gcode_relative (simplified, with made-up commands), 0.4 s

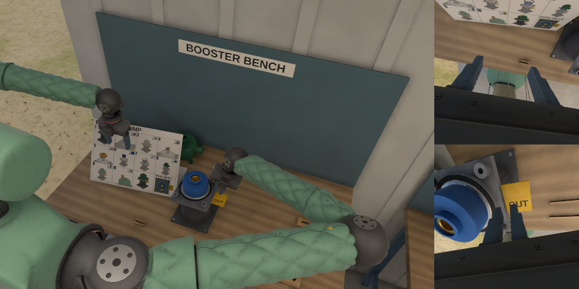R 634 -275 947, 0 26 -96, 0 -96 -26, 13. L 618 143 1063, 0 0 -100, -1 -100 0, 72. Base. Camera -151 -510 1997, 68 22 -70, 34 -94 4

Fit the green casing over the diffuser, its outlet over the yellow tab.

T1 G91 G1 X-1.7 Y-5.0 Z16.0 A-0.3 B0.4 C-1.0 S29.7
T2 G91 G1 X20.6 Y-6.3 Z-2.4 A0.1 B0.1 C-1.0 S68.4
